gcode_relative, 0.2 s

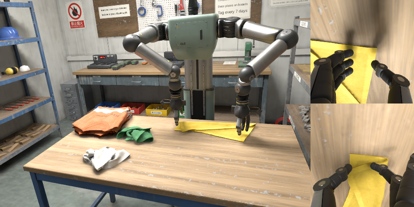R 358 -58 855, -3 0 -100, -99 -16 3, 39, tips 0 -31 145, 23 100 132, 0 25 146, -23 101 131. L 422 311 853, -1 0 -100, 96 -26 -1, 38, tips 0 29 145, 23 -27 146, 0 -27 147, -23 -27 147. Base. Camera 1663 291 1449, -89 -33 -33, -32 94 -8

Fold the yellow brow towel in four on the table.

T1 G91 G1 X0.0 Y0.0 Z0.0 A0.0 B0.0 C0.0 S35.2
T1 M100 (thumb) 0.0 -2.7 0.7
T1 M100 (index) 0.0 -0.6 -0.1
T1 M100 (middle) 0.0 -0.8 -0.5
T2 G91 G1 X0.0 Y0.0 Z0.0 A0.0 B0.0 C0.0 S37.9
